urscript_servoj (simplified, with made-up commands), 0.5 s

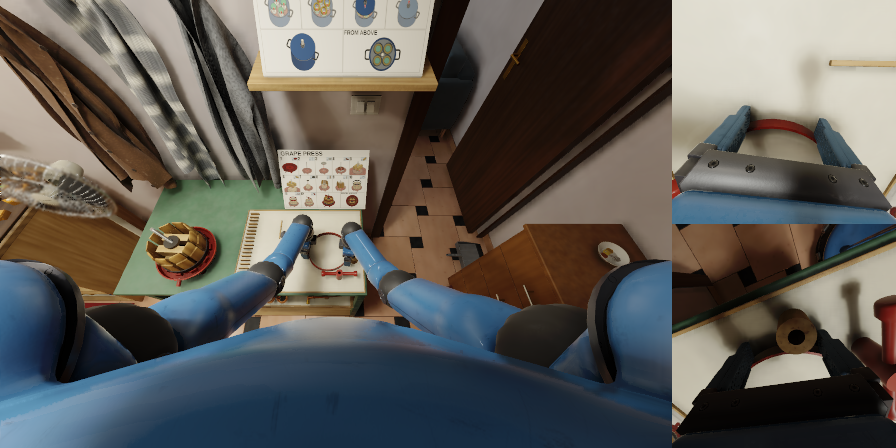R joints -22 20 44 0 -65 -58, 479 -59 25, 0 -1 -100, -98 18 0, 90. L joints -12 22 41 -1 -63 -88, 512 130 26, 1 1 -100, 99 -17 0, 90. Torso joints 842. Base. Head 0 61. Camera 96 0 990, 49 0 -87, 0 -100 0
right: servoj([-0.3765, 0.3505, 0.7756, -0.0053, -1.1319, -1.0110])
right: rq_move(11)
left: servoj([-0.2030, 0.3915, 0.7149, -0.0177, -1.1021, -1.5312])
left: rq_move(11)
set_torso([0.842])
set_base([0.000, 0.000, 0.0000])
set_head([0.0009, 1.0598])

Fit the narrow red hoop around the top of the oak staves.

right: servoj([-0.3825, 0.2992, 0.9417, 0.0070, -1.2355, -1.0103])
right: rq_move(16)
left: servoj([-0.2071, 0.3332, 0.8910, -0.0039, -1.2206, -1.5370])
left: rq_move(16)
set_base([0.000, 0.000, 0.0001])
